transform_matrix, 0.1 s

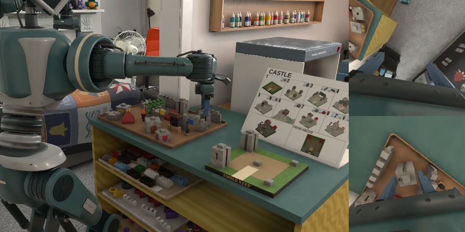R 485 -446 872, 0 0 -100, -89 -45 0, 53. L 478 233 1102, 0 0 -100, 0 100 0, 110. Base. Camera -820 -830 1322, 88 35 -33, 38 -93 2
right matrix: 0.450 -0.893 0.002 0.485 -0.893 -0.450 0.000 -0.446 0.001 -0.002 -1.000 0.872; gripper: 0.053
left matrix: -1.000 -0.001 0.000 0.478 -0.001 1.000 -0.001 0.233 0.000 -0.001 -1.000 1.102; gripper: 0.110
base: 0.000 0.000 0.000

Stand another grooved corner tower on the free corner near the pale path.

right matrix: 0.451 -0.893 0.004 0.485 -0.893 -0.451 0.000 -0.446 0.001 -0.003 -1.000 0.860
